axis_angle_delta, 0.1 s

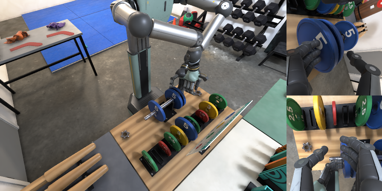R 598 -102 207, 26 0 -96, 0 -100 1, 28, tips 0 -24 145, 23 22 147, 0 22 146, -23 22 146. L 487 -141 155, 27 -82 -51, -38 -58 72, 62, tips 0 39 145, 23 -41 146, 0 -41 146, -23 -40 147. Base. Camera 879 -676 866, -52 36 -77, 61 79 -5

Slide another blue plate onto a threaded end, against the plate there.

right position: 0.0 -0.1 0.0; rotation: 0.99 -0.07 0.08 0.1; gripper: 2.8; thumb: 0.0 -0.1 -0.1; index: 0.0 0.0 0.0; middle: 0.0 0.0 0.0; ring: 0.0 -0.1 0.0
left position: -0.1 -1.2 -0.2; rotation: -0.72 0.36 -0.59 0.5; gripper: 5.9; index: 0.0 0.4 0.1; middle: 0.0 0.4 0.0; ring: 0.0 0.2 0.0
base: 0.0 0.0 0.0
